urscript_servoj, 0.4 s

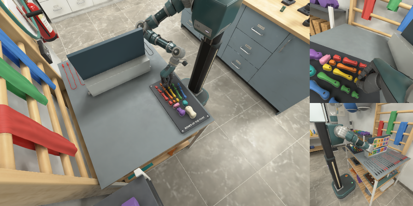R joints 52 30 -95 127 8 -89 119, 398 53 840, 10 34 -94, 97 -25 1, 0, tips 15 36 125, 16 53 126, 7 44 74, -10 40 66, -21 39 59. Torso joints 710. Base. Camera 852 473 1692, -30 -38 -88, -76 65 -2
servoj([0.9138, 0.5217, -1.6526, 2.2091, 0.1351, -1.5616, 2.0758])
rq_move(255)
set_thumb([0.015, 0.036, 0.125])
set_index([0.016, 0.053, 0.126])
set_middle([0.007, 0.044, 0.074])
set_ring([-0.010, 0.040, 0.066])
set_little([-0.021, 0.039, 0.059])
set_torso([0.710])
set_base([0.000, 0.000, 0.0000])

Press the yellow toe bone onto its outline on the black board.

servoj([0.9061, 0.5103, -1.6561, 2.1861, 0.1389, -1.5660, 2.0672])
set_thumb([0.015, 0.042, 0.125])
set_index([0.018, 0.047, 0.125])
set_ring([-0.010, 0.040, 0.065])
set_base([0.000, 0.000, -0.0001])
